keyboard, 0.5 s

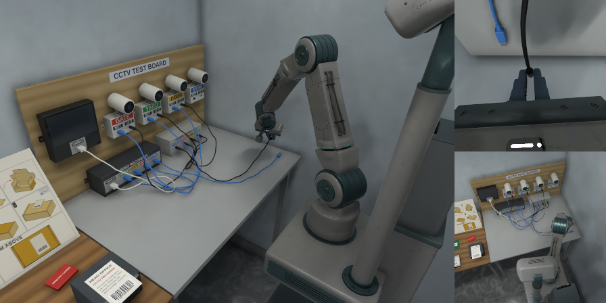R 217 630 1217, 27 78 56, -91 0 42, 11. Base. Camera 717, 1 51 86, 100 -3 0

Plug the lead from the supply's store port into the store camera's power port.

> a71 r31 w42 k3 q20 j1 x11
